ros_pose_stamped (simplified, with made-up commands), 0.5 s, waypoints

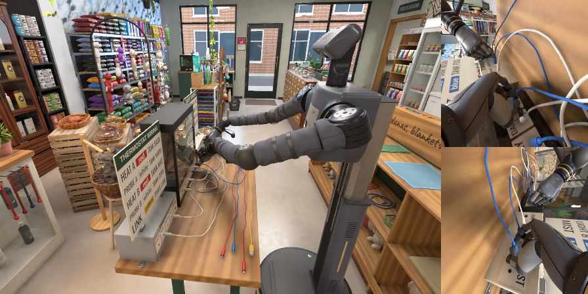R 637 -392 925, 70 0 -71, -1 100 0, 2, tips 21 34 105, 19 58 108, 6 45 63, -10 43 56, -22 42 51. L 637 -169 927, 71 10 -69, 0 99 15, 3, tips 21 -33 106, 18 -57 108, 7 -45 63, -10 -43 56, -22 -42 51. Base. Camera 388 901 1526, 10 -91 -41, -99 -11 0
right_pose: {position: {x: 0.6368, y: -0.3919, z: 0.9246}, orientation: {x: -0.003, y: 0.925, z: 0.001, w: 0.380}}
right_gripper: {position: 0.0023}
right_thumb: {thumb_x: 0.0206, thumb_y: 0.0342, thumb_z: 0.1053}
right_index: {index_x: 0.0186, index_y: 0.0583, index_z: 0.1080}
right_middle: {middle_x: 0.0061, middle_y: 0.0447, middle_z: 0.0626}
right_ring: {ring_x: -0.0100, ring_y: 0.0433, ring_z: 0.0557}
right_little: {little_x: -0.0218, little_y: 0.0418, little_z: 0.0505}
left_pose: {position: {x: 0.6370, y: -0.1686, z: 0.9274}, orientation: {x: 0.031, y: 0.920, z: 0.068, w: 0.385}}
left_gripper: {position: 0.0029}
left_thumb: {thumb_x: 0.0214, thumb_y: -0.0332, thumb_z: 0.1065}
left_index: {index_x: 0.0184, index_y: -0.0573, index_z: 0.1078}
left_middle: {middle_x: 0.0065, middle_y: -0.0448, middle_z: 0.0627}
left_ring: {ring_x: -0.0100, ring_y: -0.0428, ring_z: 0.0559}
left_little: {little_x: -0.0218, little_y: -0.0422, little_z: 0.0508}
base: {forward: 0.0000, left: 0.0000, turn_left: 0.000}

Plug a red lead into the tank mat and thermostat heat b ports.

right_pose: {position: {x: 0.5984, y: -0.3926, z: 0.9547}, orientation: {x: 0.014, y: 0.936, z: -0.005, w: 0.352}}
right_gripper: {position: 0.0072}
right_thumb: {thumb_x: 0.0186, thumb_y: 0.0312, thumb_z: 0.1060}
right_index: {index_x: 0.0184, index_y: 0.0624, index_z: 0.1080}
right_middle: {middle_x: 0.0061, middle_y: 0.0437, middle_z: 0.0682}
right_ring: {ring_x: -0.0100, ring_y: 0.0418, ring_z: 0.0597}
right_little: {little_x: -0.0213, little_y: 0.0403, little_z: 0.0535}
left_pose: {position: {x: 0.5966, y: -0.1547, z: 0.9580}, orientation: {x: 0.009, y: 0.934, z: 0.073, w: 0.349}}
left_gripper: {position: 0.0079}
left_thumb: {thumb_x: 0.0196, thumb_y: -0.0306, thumb_z: 0.1067}
left_index: {index_x: 0.0173, index_y: -0.0632, index_z: 0.1078}
left_middle: {middle_x: 0.0066, middle_y: -0.0427, middle_z: 0.0705}
left_ring: {ring_x: -0.0099, ring_y: -0.0416, ring_z: 0.0615}
left_little: {little_x: -0.0213, little_y: -0.0401, little_z: 0.0549}
base: {forward: -0.0001, left: 0.0000, turn_left: 0.000}
